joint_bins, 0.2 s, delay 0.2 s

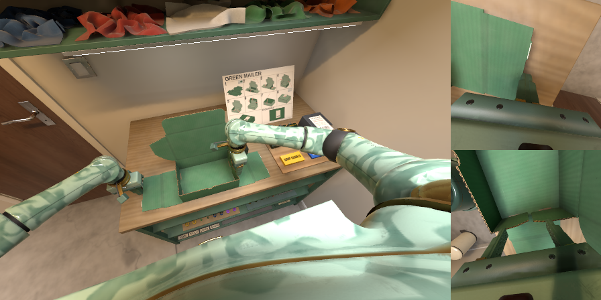R joints 51 35 -74 97 88 -103 1, 410 -164 947, 0 -1 -100, 100 0 0, 80. L joints 48 42 -75 81 87 -81 -119, 437 262 883, -1 -8 -100, 1 100 -8, 0. Torso joints 487. Base. Camera 95 -20 1516, 57 -18 -80, -30 -95 0

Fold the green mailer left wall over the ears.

128 128 128 128 128 128 128 186 134 128 127 139 133 118 141 0 128 128 128 128
